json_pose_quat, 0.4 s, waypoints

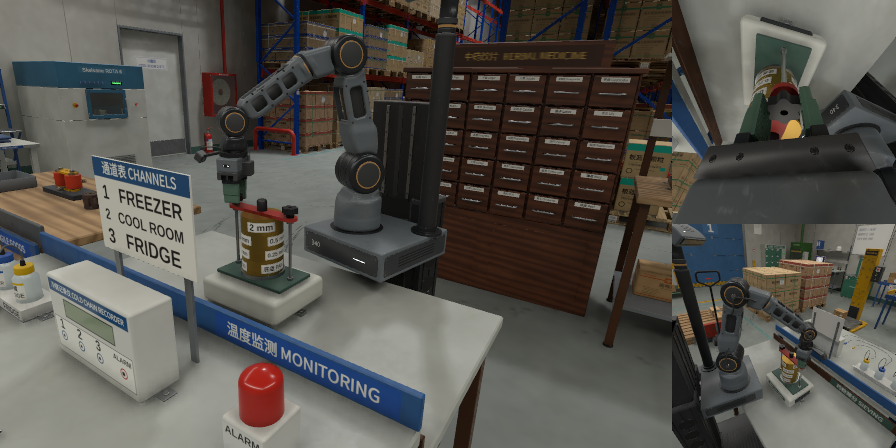R 393 -127 272, 0 0 -100, -81 -59 0, 37. Base. Camera 956 800 546, -68 -67 -31, -71 70 3
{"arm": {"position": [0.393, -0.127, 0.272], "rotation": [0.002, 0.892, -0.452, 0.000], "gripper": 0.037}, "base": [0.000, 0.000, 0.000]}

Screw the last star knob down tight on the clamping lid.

{"arm": {"position": [0.393, -0.126, 0.272], "rotation": [0.002, 0.609, -0.793, -0.001], "gripper": 0.000}}
